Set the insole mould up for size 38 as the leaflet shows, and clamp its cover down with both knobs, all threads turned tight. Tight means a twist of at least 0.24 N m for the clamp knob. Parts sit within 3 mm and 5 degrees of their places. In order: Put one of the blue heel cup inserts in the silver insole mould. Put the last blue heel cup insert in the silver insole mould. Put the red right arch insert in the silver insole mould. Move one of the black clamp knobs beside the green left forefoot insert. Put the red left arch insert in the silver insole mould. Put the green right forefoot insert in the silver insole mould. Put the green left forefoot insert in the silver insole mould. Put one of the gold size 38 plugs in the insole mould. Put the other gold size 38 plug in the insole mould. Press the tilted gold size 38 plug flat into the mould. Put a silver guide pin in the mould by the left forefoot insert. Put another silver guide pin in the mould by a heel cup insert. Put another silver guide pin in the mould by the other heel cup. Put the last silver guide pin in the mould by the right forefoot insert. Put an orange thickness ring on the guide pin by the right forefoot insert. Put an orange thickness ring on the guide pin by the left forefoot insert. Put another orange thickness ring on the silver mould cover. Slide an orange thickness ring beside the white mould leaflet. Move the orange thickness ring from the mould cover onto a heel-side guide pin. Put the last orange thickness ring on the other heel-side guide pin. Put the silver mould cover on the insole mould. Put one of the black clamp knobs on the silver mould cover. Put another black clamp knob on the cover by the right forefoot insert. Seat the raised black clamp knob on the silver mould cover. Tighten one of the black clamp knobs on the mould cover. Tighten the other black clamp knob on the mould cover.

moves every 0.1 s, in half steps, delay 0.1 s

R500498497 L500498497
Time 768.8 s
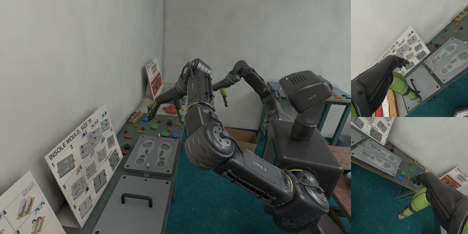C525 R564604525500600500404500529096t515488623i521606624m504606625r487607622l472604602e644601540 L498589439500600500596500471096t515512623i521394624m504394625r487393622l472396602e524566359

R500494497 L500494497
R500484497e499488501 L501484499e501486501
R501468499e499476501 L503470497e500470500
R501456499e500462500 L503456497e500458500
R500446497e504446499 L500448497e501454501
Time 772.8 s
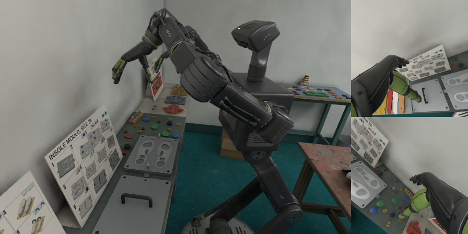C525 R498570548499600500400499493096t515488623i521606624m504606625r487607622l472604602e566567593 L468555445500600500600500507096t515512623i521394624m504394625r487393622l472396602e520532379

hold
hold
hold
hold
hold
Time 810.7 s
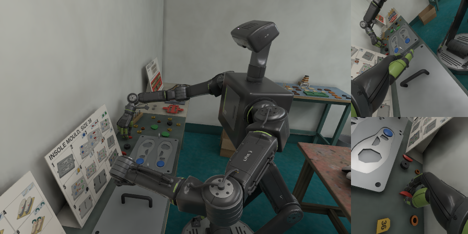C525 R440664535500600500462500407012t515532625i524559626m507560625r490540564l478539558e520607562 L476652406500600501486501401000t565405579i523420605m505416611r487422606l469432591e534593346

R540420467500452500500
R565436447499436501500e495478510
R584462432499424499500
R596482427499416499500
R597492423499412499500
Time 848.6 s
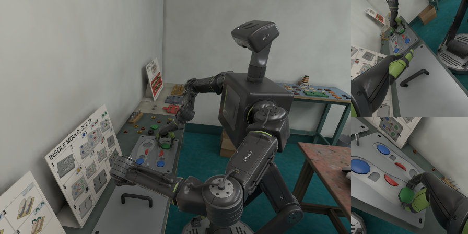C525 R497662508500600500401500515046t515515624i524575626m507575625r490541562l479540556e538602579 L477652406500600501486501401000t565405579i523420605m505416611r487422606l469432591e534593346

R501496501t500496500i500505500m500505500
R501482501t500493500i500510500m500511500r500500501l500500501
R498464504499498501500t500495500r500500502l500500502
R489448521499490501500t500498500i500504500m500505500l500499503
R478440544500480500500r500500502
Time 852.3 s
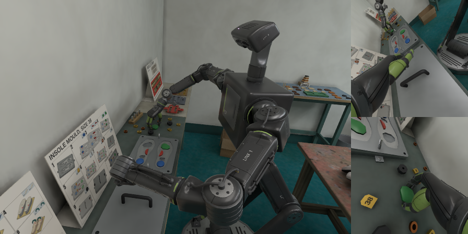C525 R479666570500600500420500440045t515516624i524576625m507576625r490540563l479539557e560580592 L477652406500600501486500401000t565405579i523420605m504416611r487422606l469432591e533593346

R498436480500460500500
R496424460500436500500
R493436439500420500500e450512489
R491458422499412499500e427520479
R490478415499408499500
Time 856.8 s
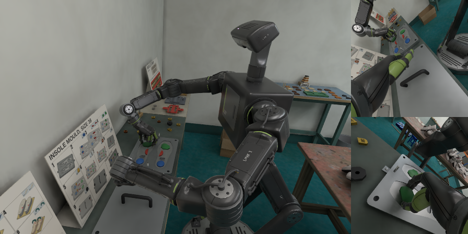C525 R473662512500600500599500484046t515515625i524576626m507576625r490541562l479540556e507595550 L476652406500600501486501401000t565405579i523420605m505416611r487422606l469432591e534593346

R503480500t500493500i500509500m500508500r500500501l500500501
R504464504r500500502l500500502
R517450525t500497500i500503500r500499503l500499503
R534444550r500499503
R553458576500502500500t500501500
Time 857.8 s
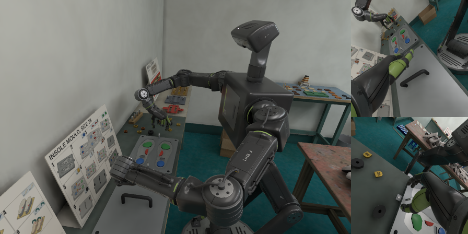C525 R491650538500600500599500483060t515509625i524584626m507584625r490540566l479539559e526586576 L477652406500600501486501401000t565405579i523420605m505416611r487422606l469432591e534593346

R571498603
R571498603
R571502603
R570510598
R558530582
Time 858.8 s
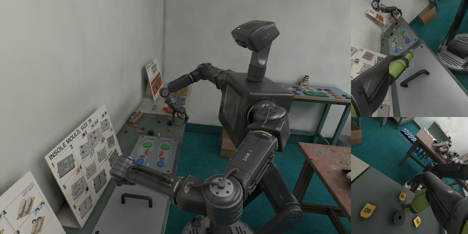C525 R519662580500600500598500483060t515509625i524584626m507584625r490540566l479539559e557580591 L476652406500600500486500401000t565405579i523420605m504416611r487422606l469432591e533593346

hold
hold
hold
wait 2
R497498503t500504500i500496500m500495500
R494498508500502500500
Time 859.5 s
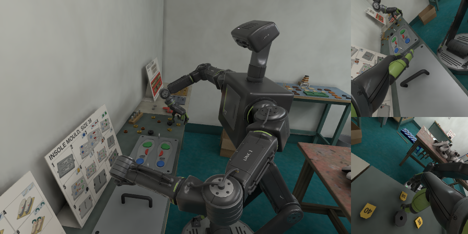C525 R519662580500600500598500483060t515509625i524584626m507584625r490540566l479539559e557580592 L476652406500600500486500401000t565405579i523420605m505416611r487422606l469432591e534593346

Rt500504500i500495500m500495500
Rt500504500i500495500m500495500
Rt500504500i500494500m500495500
Rt500504500i500494500m500495500
Rt500504500i500494500m500495500
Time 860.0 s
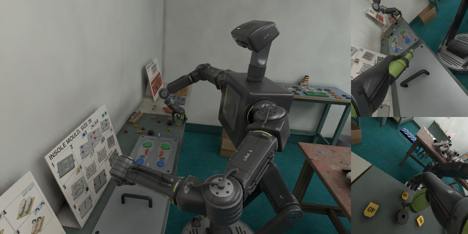C525 R518663581500600500598500482044t515516625i524575626m507575625r490540566l479539559e556580591 L476652406500600501486500401000t565405579i523420605m505416611r487422606l469432591e534593346

R501498499t500504500i500493500m500495500
R501506499t500505500i500493500m500495500
R501516499t500505500i500493500m500495500
R501518499t500505500i500493500m500495500
R501516499t499505500i500493500m500495500
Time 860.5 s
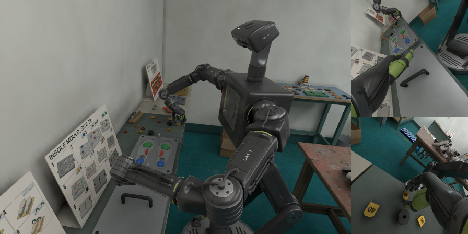C525 R518664581500600500598500482030t516522625i524566626m507568625r490540566l479539559e555581591 L477652406500600501486500401000t565405579i523420605m505416611r487422606l469432591e534593346

R501508499t499506500i499498500m500495500
Rt500501500i499500499m500495500
Rt500504499i499495499m500499499
Rt500505499i500494499r500500499l500500499
R501500499r500500498l500500498
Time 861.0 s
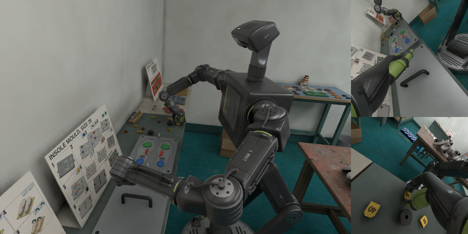C525 R518667581500600500598500482023t515524625i524561626m507563626r490540566l479539559e555581591 L477652406500600501486500401000t565405579i523420605m505416611r487422606l469432591e534593346

Rm499498500
Ri499496499r500501498l500500498
R501496499
R501478499
R499456493
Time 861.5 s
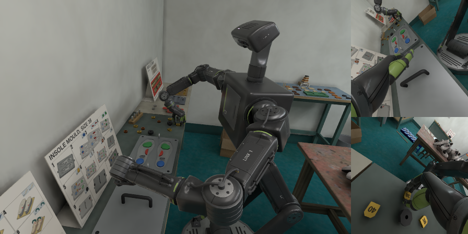C525 R518666581500600500598500482023t515524625i524561626m506563626r490541563l478539557e555581591 L476652406500600501486500401000t565405579i523420605m505416611r487422606l469432591e533593346

R496428471
R490416444
R480436413
R473464384500498500500e450510486
R470486371e432514478
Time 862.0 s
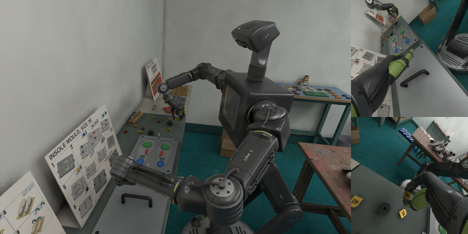C525 R515650567500600500598500482023t515524625i524561626m506563626r490541563l478539557e556579591 L477652406500600500486500401000t565405579i523420605m505416611r487422606l469432591e534593346

R470494368
R471500367
R474498370499498501500
R473498368
R474498370
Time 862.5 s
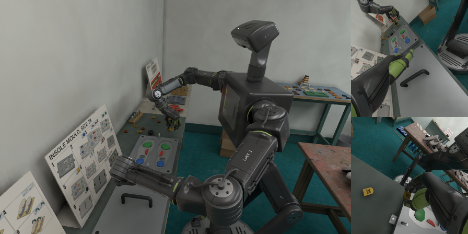C525 R506649529500600501599500484023t514524625i524561626m506563626r490541563l478539557e531586579 L476652406500600501486500401000t565405579i523420605m504416611r487422606l469432591e534593346

R473498368e415524424
R471498370e417518414
R472500371499498501500e423518406
R474504373e431520400
R477518388499498501500e445520404
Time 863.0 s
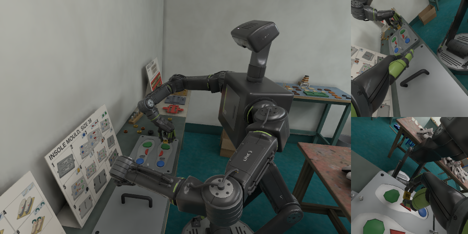C525 R498650498500600501599500485023t514524625i524561626m506563626r490541563l478539557e513591561 L476652406500600501486500401000t565405579i523420605m505416611r487422606l469432591e534593346

R481534407
R490544444
R497542479
R501526499
R503508503
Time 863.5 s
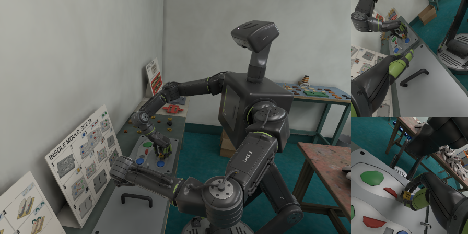C525 R494659480500600501599500485023t514524625i524561626m506563626r490541563l478539557e504597543 L476652406500600501486501401000t565405579i523420605m505416611r487422606l469432591e534593346

hold
hold
hold
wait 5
R501498504
hold
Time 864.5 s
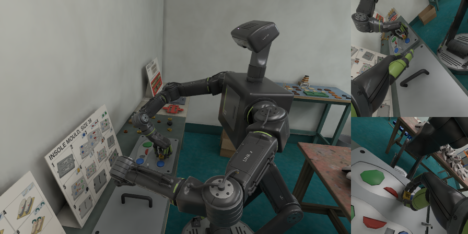C525 R494659481500600500599500485023t514524625i524561626m506563626r490541563l478539557e504598543 L476652406500600501486501401000t565405579i523420605m505416611r487422606l469432591e534593346

hold
hold
R507500502500512500500
R510502505500524500500
R508504506500518500500
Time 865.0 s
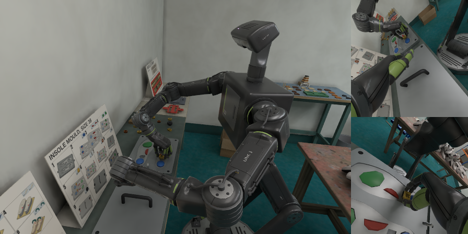C525 R495660481500600501598500480023t514524625i524561626m506563626r490541563l478539557e505598544 L476652406500600501486501401000t565405579i523420605m504416611r487422606l469432591e534593346

R506504503
R503504500
R500504500
hold
hold
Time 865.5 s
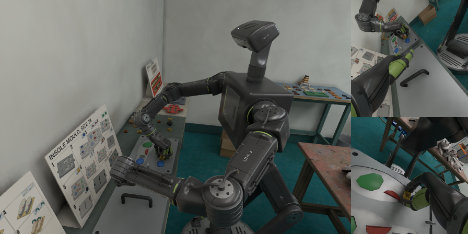C525 R495661481500600501597500475023t514524625i524561626m506563626r490541563l478539557e506599546 L476652406500600501486501401000t565405579i523420605m505416611r487422606l469432591e534593346

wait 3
R503494500500502500500
hold
R503496500
R503502500
hold
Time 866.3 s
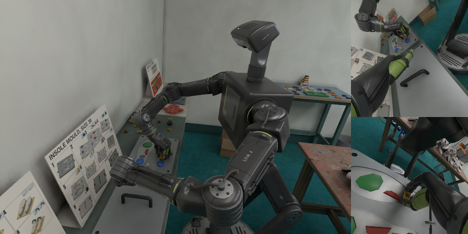C525 R495661481500600501597500474023t514524625i524561626m506563626r490541563l478539557e506599546 L476652406500600501486501401000t565405579i523420605m505416611r487422606l469432591e534593346

hold
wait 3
R501500501t500503499i500498499m500499499
Rt500499500i500499500m500499500
Rt500498500i500502500m500502500
R501494501t500496500i500505500m500505500
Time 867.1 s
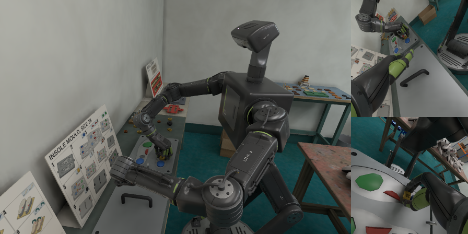C525 R495662481500600501596500474024t514523625i524561626m506563626r490541563l478539557e506600546 L476652406500600501486501401000t565405579i523420605m505416611r487422606l469432591e534593346

R501480501t500492499i500513499m500511499r500500501l500500501
R503464506499502501500t501496500m500508500r500500502l500500502
R506450530500508500500t501500500
R507444558500512500500t501503500i499502500r500500502e521466559
R511458590500518500500r500499501l501500501e540464583
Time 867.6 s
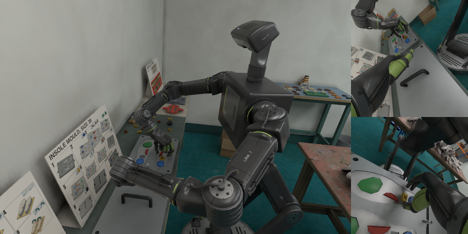C525 R496655484500600501596500472041t515517625i524574625m506573626r490541565l478539558e507597550 L476652406500600501486501401000t565405579i523420605m505416611r487422606l469432591e534593346

R513478613499522499500
R515492624499524499500t500501500i500499500
R516496625500526500500
R515500621501526499500
R515500621501526499500
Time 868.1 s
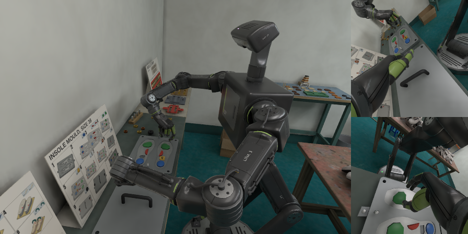C525 R499649512499600499588500453038t515520625i523573625m506573626r490540566l479539559e525590574 L477652406500600501486501401000t565405579i523420605m505416611r487422606l469432591e534593346

R515498621501528499500e579468555
R515498624501528499500
R514504622501526501500
R517512617503522500500
R514532596501518499500
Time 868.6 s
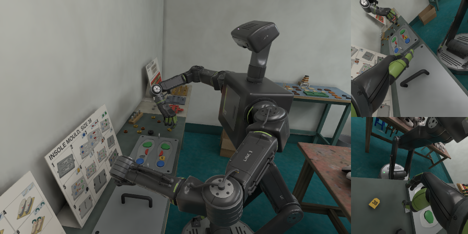C525 R503650545500600499573500432038t515520625i523573625m506573626r490540566l479539559e546582588 L477652406500600501486501401000t565405579i523420605m505416611r487422606l469432591e534593346

R511550571500514500500
R506554540500510500500
R504542513503506500500
R501524499
hold
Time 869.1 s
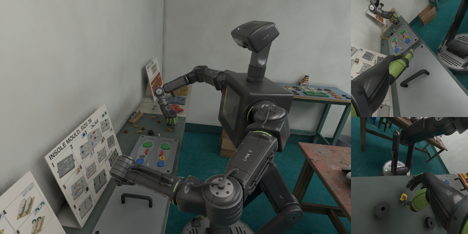C525 R505662562500600500564500423038t515520625i523573625m506573626r490540566l479539559e551583589 L476652406500600500486500401000t565405579i523420605m505416611r487422606l469432591e533593346

hold
hold
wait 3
R502496496
hold
hold
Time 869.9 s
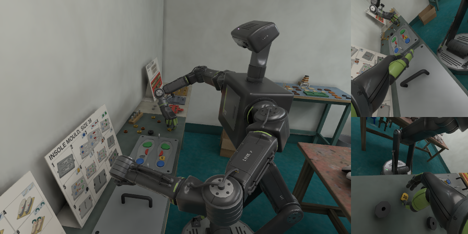C525 R505662561500600500564500424038t515520625i523573625m506573626r490540566l479539559e551583589 L476652406500600501486500401000t565405579i523420605m505416611r487422606l469432591e534593346

hold
R496504501t500505500i500495500m500494500
R491510505500502500500
R496516504t500505500i500495500m500494500
R500518500t500505500i500495500m500494500
R501512499t500504500i500495500m500494500
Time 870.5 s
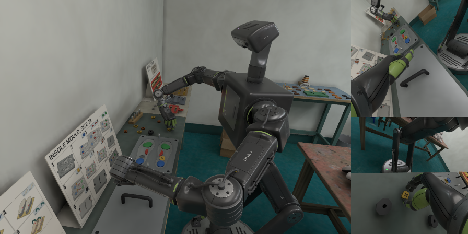C525 R503665562500600500564500423028t515525625i523568625m506567626r490540566l479539559e549585589 L476652406500600501486500401000t565405579i523420605m505416611r487422606l469432591e534593346

Rt500505500i500495500m500494500
Rt500502499i500499499m500499499
R503498500t500503499i500499499m500499499r500500499l500500499
Rr500501498l500500498
Rt500504499
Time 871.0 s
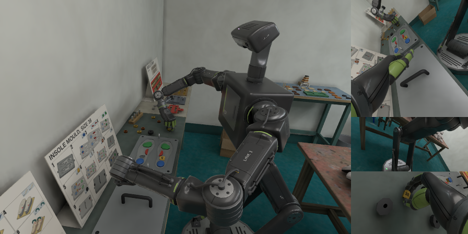C525 R503666562500600500564500423022t515527625i524565625m506563625r490540565l479539559e549585589 L477652406500600501486500401000t565405579i523420605m504416611r487422606l469432591e534593346

Rr500500498
R501494499
R501478499500504500500
R500458494500512500500
R493436480500530500500
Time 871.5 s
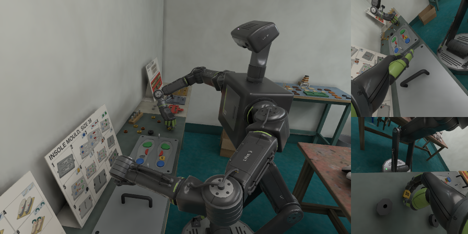C525 R503664562500600500562500421022t515528624i524565625m506563625r490540563l479539557e549585589 L476652406500600501486500401000t565405579i523420605m505416611r487422606l469432591e534593346

R484424461501548501500
R469434431500566503500
R461458406499578501500
R457480396500584500500
R457492399501586501500
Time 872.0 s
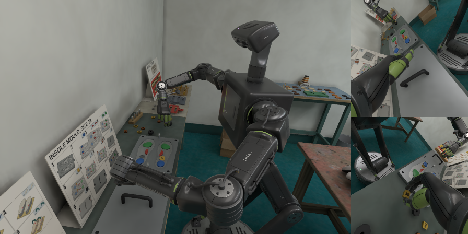C525 R496649546500600500512500401022t515528624i524565625m506563625r490540563l479539557e556580591 L477652406500600501486500401000t565405579i523420605m505416611r487422606l469432591e534593346

R463496412500578503500
R470498422497568503500e487498498
R472498431497562503500
R474496435500558503500
R478498437501554501500
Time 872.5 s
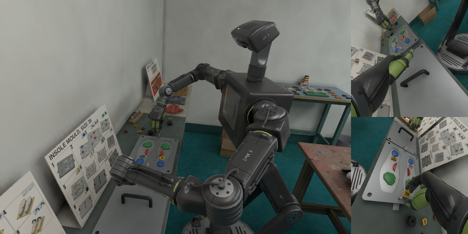C525 R486649525501600500449500414022t515528624i524565625m506563625r490540563l479539557e553580591 L477652406500600501486500401000t565405579i523420605m505416611r487422606l469432591e534593346

R476498438500554503500
R474498435499556501500e452540476
R472498431499560501500t501503500i499498500l500500499e442558466
R471498426499564501500e432576448
R463498415500570503500e412590421
